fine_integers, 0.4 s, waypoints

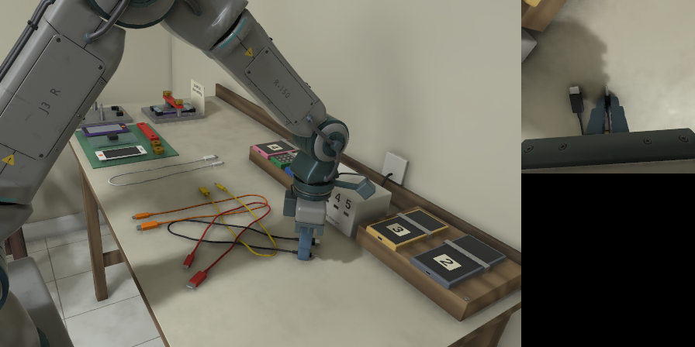R 556 -82 832, 1 -1 -100, -71 -71 0, 8. Base. Camera 92 -486 1278, 58 68 -44, 78 -62 8
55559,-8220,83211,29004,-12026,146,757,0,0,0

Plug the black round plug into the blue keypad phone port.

56658,-4889,86419,29634,-10441,158,0,-1,0,7
